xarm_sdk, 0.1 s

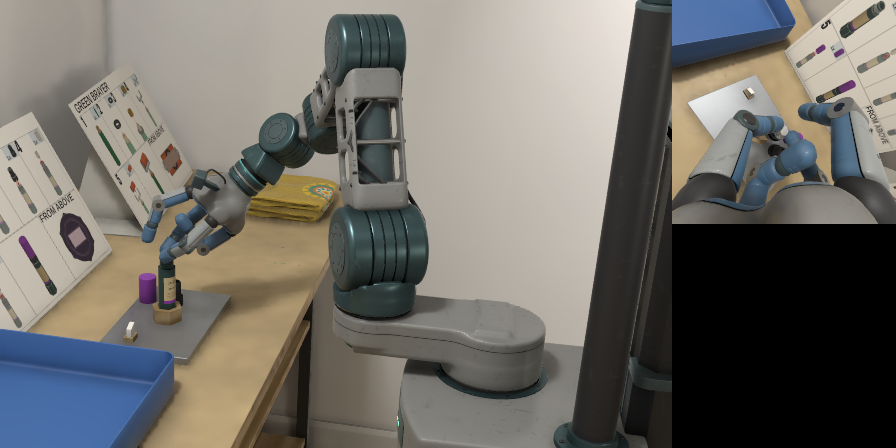R 573 -206 136, 68 19 -70, 26 -97 0, 10, tips 0 -14 157, 39 0 158, 0 15 157, 23 0 98. Base. Camera 142 1242 761, 11 -93 -36, -99 -13 5
arm.set_servo_cartesian([572.9, -205.8, 135.9, -179.9, -45.2, 15.1])
arm.set_gripper_position(51)
arm.move_thumb(0.0, -13.6, 157.1)
arm.move_index(38.6, 0.0, 157.6)
arm.move_middle(0.0, 14.9, 157.2)
arm.move_ring(23.4, 0.0, 98.3)
base.move(0.0, 0.0, 0.0)

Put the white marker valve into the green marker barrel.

arm.set_servo_cartesian([573.0, -205.8, 135.7, -179.8, -45.1, 15.1])
arm.set_gripper_position(92)
arm.move_thumb(0.0, -19.6, 157.1)
arm.move_index(44.2, 0.0, 157.6)
arm.move_middle(0.0, 22.0, 157.2)
arm.move_ring(18.9, 0.0, 104.9)
base.move(0.2, 0.0, 0.0)
